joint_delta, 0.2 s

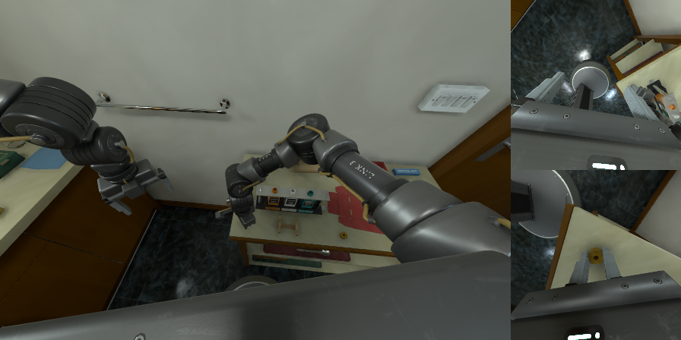R joints 79 -6 -123 90 -58 -11 -108, 403 1 836, 0 0 -100, 91 42 0, 25. L joints 117 39 -117 134 -69 9 -150, 401 261 1103, 0 0 -100, 47 -88 0, 110. Torso joints 850. Camera 125 -9 1539, 61 -8 -79, -13 -99 0

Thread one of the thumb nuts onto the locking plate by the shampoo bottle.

R515503510519490505513487 L500500500500500500500500
